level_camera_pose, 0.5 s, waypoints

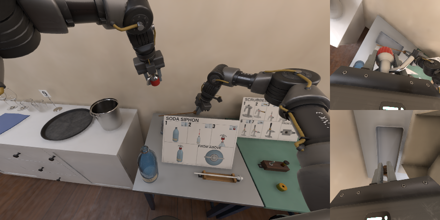R 218 482 556, -13 97 19, 17 21 -96, 11. L -49 223 485, 14 92 37, 95 -23 21, 43. Base. Camera 698, 0 64 77, 100 0 0
R554621389487597519517521404011 L488556371514592537595477521043 B500500500

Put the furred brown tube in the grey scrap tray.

R565654394498599515492515401000 L488556371514592537595477521033
